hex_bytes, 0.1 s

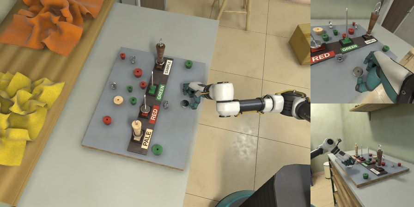R 143 1113 684, -35 93 -14, -37 0 93, 30, tips 16 16 107, 16 78 107, 6 44 74, -10 40 66, -22 39 59. Base. Camera 1162, 0 86 52, 100 0 0

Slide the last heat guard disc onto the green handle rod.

805802829800800800B02800800800800800800800800800800800800800800800800800800
